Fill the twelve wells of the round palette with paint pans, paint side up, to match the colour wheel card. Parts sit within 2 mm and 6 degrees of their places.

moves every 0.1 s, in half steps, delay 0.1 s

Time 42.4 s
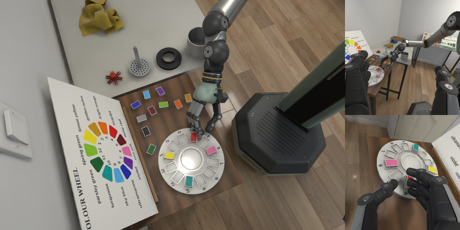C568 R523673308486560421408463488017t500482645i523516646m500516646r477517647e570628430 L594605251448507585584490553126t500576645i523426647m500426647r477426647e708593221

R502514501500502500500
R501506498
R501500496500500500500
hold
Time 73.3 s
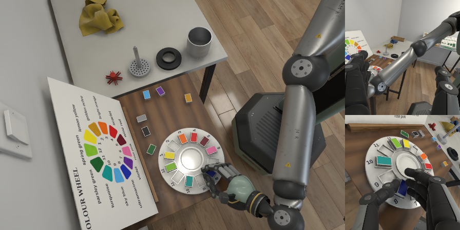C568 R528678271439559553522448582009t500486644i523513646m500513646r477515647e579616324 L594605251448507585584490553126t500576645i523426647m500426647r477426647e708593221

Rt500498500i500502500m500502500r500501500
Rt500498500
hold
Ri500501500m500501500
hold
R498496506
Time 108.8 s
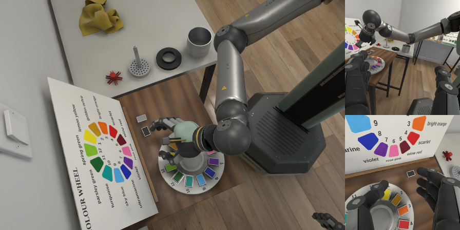C568 R490657295434573516487468594057t500462645i523537646m500537646r477537647e544640367 L594630251448507585584490553126t500576645i523426647m500426647r477426647e708618221

R463468577500466500500
R463470577502466501500
R463474577502466501500
R463480577500466500500
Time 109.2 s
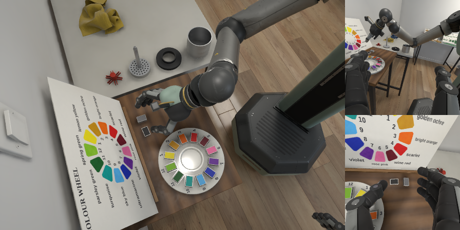C568 R482650312432574498463469587059t500461645i523537646m500537646r477537647e549650384 L594630251448507585584490553126t500576645i523426647m500426647r477426647e708618221

R465484578500466500500
R471490566500474503500
R478496546500482503500
R489498525502490501500
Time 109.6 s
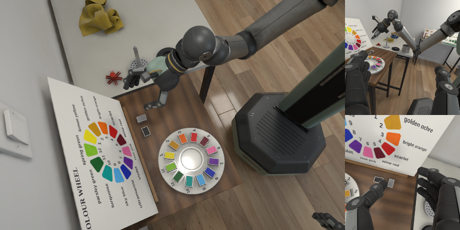C568 R475648327434573482444469577059t500461645i523537646m500538646r477537647e563663381 L594630251448507585584490553126t500576645i523426647m500426647r477426647e708618221

hold
hold
hold
hold
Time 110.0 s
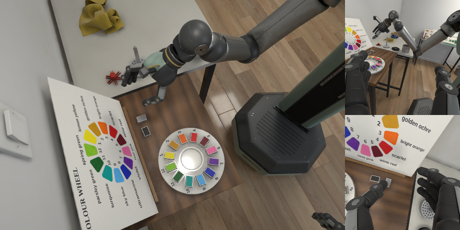C568 R474648328435573480442469575059t500461645i523537646m500538646r477537647e566665378 L594630251448507585584490553126t500576645i523426647m500426647r477426647e708618221

hold
R501500498
hold
hold
hold
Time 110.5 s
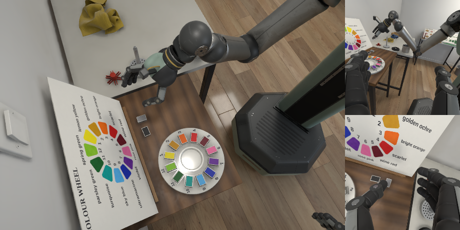C568 R474648328435573481442469575059t500461645i523537646m500538646r477537647e566664378 L594630251448507585584490553126t500576645i523426647m500426647r477426647e708618221

hold
hold
hold
hold
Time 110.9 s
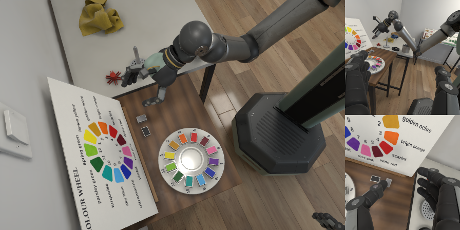C568 R474648328435573481442469575059t500461645i523537646m500538646r477537647e566664378 L594630251448507585584490553126t500576645i523426647m500426647r477426647e708618221

hold
hold
hold
hold
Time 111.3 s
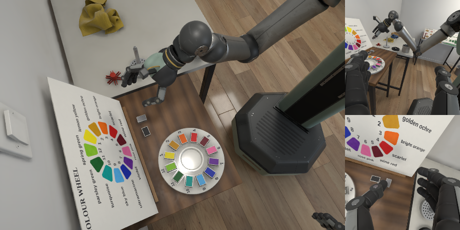C568 R474648328435573481442469575059t500461645i523537646m500538646r477537647e566664378 L594630251448507585584490553126t500576645i523426647m500426647r477426647e708618221

done
